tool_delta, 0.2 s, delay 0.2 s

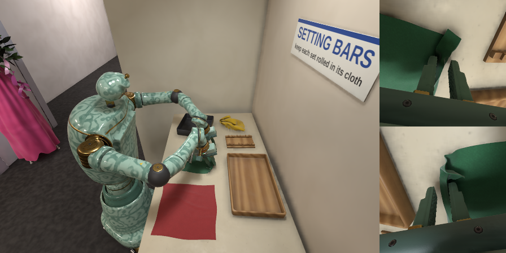R 79 761 729, 35 94 -3, -93 35 7, 20. L 96 762 879, 35 94 -2, 93 -35 -5, 19. Base. Camera 786, -3 57 82, 100 5 0

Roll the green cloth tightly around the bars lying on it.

R499500498498500500506 L500499499502500500507 B500500500
